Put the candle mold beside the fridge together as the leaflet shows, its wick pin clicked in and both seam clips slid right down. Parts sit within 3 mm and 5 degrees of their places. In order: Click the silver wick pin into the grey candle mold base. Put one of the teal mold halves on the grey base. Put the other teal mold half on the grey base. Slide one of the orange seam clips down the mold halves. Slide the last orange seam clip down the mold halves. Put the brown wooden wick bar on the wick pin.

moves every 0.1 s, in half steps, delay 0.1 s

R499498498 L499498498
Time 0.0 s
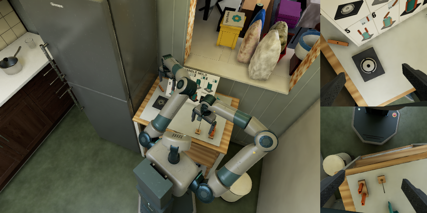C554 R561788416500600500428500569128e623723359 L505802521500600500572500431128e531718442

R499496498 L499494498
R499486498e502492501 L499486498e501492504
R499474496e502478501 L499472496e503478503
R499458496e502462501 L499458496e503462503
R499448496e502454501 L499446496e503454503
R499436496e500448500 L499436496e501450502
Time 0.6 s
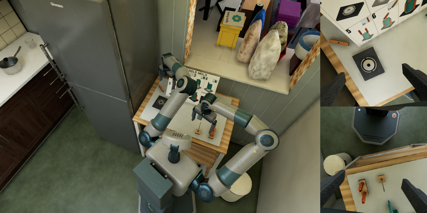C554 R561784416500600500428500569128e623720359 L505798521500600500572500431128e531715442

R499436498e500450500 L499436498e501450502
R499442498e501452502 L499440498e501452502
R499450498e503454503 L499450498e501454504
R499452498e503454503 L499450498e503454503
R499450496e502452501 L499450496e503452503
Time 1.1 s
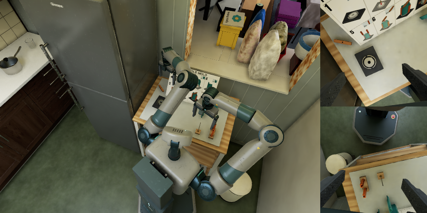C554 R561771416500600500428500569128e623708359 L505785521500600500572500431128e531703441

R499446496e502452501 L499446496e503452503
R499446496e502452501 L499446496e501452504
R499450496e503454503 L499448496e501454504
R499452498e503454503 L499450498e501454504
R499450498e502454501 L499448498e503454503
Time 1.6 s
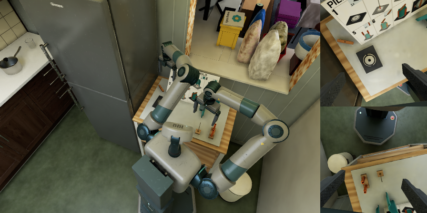C554 R561760415500600500428500569128e623697359 L505774521500600500572500431128e531692441

R499450498e502454501 L499450498e503454505
R499448496e502452501 L499448496e503454503
R499450496e503454503 L499450496e503454503
R499450496e503454503 L499450496e501454504
R499456496e505456503 L499456498e502456506
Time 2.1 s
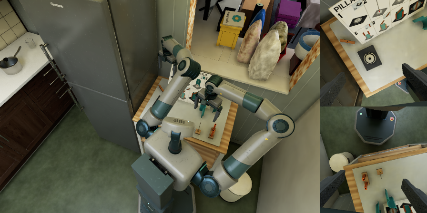C554 R561749416500600500428500569128e623686359 L505763521500600500572500431128e531681441

R499466498e505462505 L499466498e504462507
hold
R499492498
hold
hold
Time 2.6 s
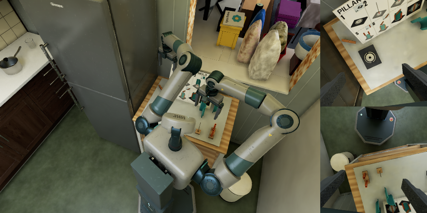C554 R561743416500600500428500569128e623678359 L505757521500600500572500431128e531673442

L499494496
hold
R501498496500500500460
R516508490500506500460 L485498483
R538520481500512500460 L468498465
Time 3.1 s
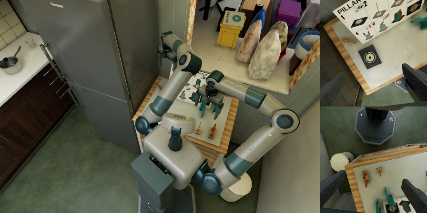C554 R561742416500600500428500569117e623678359 L505757521500600500572500431128e531673442

R570536467500522500460 L450498443e488476470
R595550454500528500460 L438498430e484470463
R612558445502534499500e577540415 L431498421e481470462
R617562442500536500500e575546408 L429500420e482472463
R616564440500538500500e569550403 L429500422e480474464
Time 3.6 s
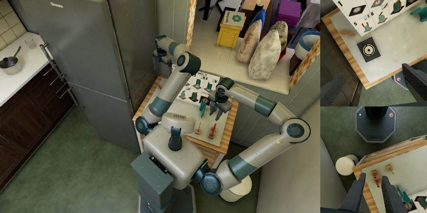C554 R576751409500600500440500580036e635684348 L495758510500600500572500431128e528668435

R613564436499538498500e565556402 L428500424e476474465
R610566433499538498500e560560399 L426502425e474474466
R607566430499538498500e553562397 L426502425e473476468
R605566426499538498500e548564392 L425502423e473476468
R603566421499538498500e539568390 L428500424e471476468
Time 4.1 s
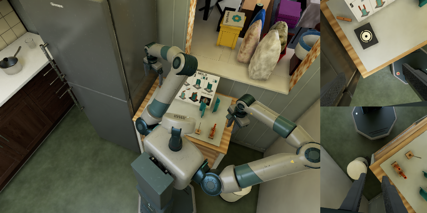C554 R602766396499600500466500594036e649696325 L479758494500600500572500431128e522661426

R600566417499538498500e532570386 L428502424e469476469
R595566414499540498500e525574384 L428502424
R590566412499540498500e516578384 L426502425e483488482
R587566408499538498500e508580382 L426502425e499498496
R584566405499538498500e499582380 L426502425e513506511
